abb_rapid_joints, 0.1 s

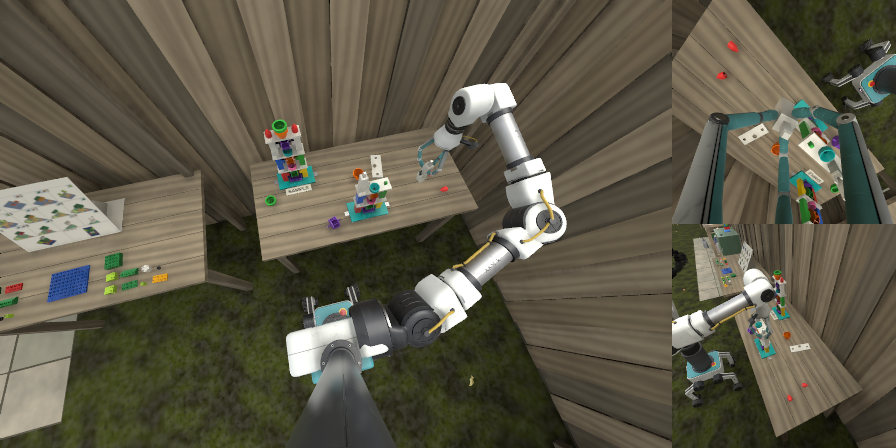R joints 127 69 -109 75 -82 104 77, 536 -492 341, 0 2 -100, -30 95 2, 25, tips 0 -16 198, 18 10 199, -18 10 199. Torso joints 284. Base. Camera 111 -24 1082, 35 -8 -93, -23 -97 -1
MoveAbsJ [127.0,69.4,-108.8,74.8,-81.7,103.5,77.3], vmax, fine, tool0;
g_MoveTo 25.1;
Set_thumb [0.0,-16.4,197.7];
Set_index [17.7,10.1,198.7];
Set_middle [-17.5,9.7,198.7];
Set_torso [283.6];
Set_base [0.0,0.0,0.0];

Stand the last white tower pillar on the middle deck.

MoveAbsJ [127.0,64.7,-107.1,76.4,-79.0,104.9,90.4], vmax, fine, tool0;
g_MoveTo 10.5;
Set_thumb [0.0,-6.4,194.7];
Set_index [-4.2,0.9,190.8];
Set_middle [3.9,1.0,190.7];
